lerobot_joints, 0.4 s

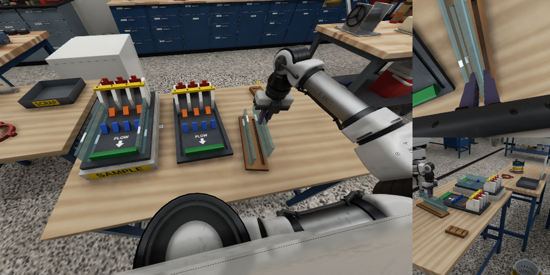R joints 97 102 -77 108 -74 98 26, 584 -303 128, 1 0 -100, -22 -98 0, 10. Torso joints 524. Base. Head -10 52. Camera 244 -14 510, 61 -11 -78, -18 -98 0
{"j1.pos": 97.2, "j2.pos": 101.8, "j3.pos": -76.6, "j4.pos": 108.0, "j5.pos": -74.5, "j6.pos": 98.3, "j7.pos": 25.9, "grip.pos": 9, "t1.pos": 524.5, "forward.pos": 0.0, "left.pos": 0.0, "turn_left.pos": 0.0, "pan.pos": -10.4, "tilt.pos": 51.5}

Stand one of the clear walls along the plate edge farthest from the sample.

{"j1.pos": 84.6, "j2.pos": 105.4, "j3.pos": -75.3, "j4.pos": 107.1, "j5.pos": -70.5, "j6.pos": 98.3, "j7.pos": 30.8, "grip.pos": 0, "t1.pos": 524.5, "forward.pos": 0.1, "left.pos": -0.1, "turn_left.pos": 0.0, "pan.pos": -10.4, "tilt.pos": 51.5}
